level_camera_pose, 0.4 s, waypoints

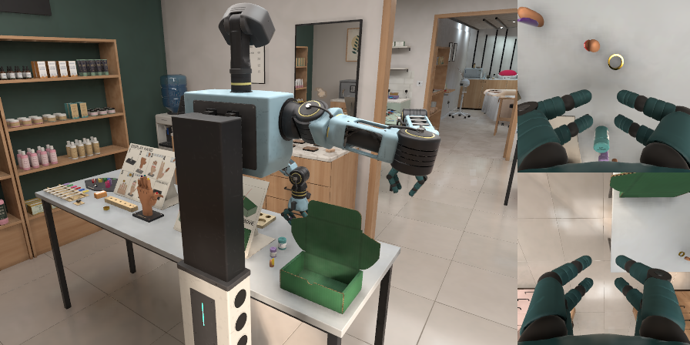R 462 401 1069, 0 100 0, -81 0 59, 31, tips 19 -24 131, 19 24 131, -19 24 131, -19 -24 131. L 154 666 1349, 0 100 0, 81 0 -59, 28, tips 19 23 110, 19 -21 110, -19 -21 110, -19 22 110. Base. Camera 1515, 0 30 95, 100 1 0
R615600517500600500419500559031t500500500i500500500m500500500r500500500 L539666587500600500581500441028t500500500i500500500m500500500r500500500 B500500500

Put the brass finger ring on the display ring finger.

R616600517500600500419500559032i500500499m500500499r500500499 L552676597500600500581500441033t500503500i500497500m500497500r500503500
